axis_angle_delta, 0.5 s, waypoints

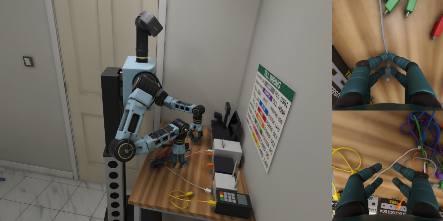R 246 -234 98, 0 0 -100, 0 100 0, 23, tips 19 -19 131, 19 20 131, -19 19 131, -19 -20 131. L 424 100 34, 0 0 -100, -85 52 0, 0, tips 18 7 132, 19 -6 132, -19 -11 131, -19 12 131. Base. Camera 71 -1097 798, 10 90 -41, 99 -9 6

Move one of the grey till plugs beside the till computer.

right position: 0.0 0.0 0.0; gripper: 2.3; thumb: 0.0 -0.1 -0.1; index: 0.0 0.1 0.0; middle: 0.0 0.0 0.0; ring: 0.0 0.0 0.0
left position: 0.8 2.4 -1.5; rotation: 0.03 -0.04 -1.00 1.4; thumb: 0.0 -3.1 -2.2; index: 0.0 4.2 -3.6; middle: 0.0 4.0 -3.1; ring: 0.0 -4.1 -3.1
base: 0.0 0.0 0.0
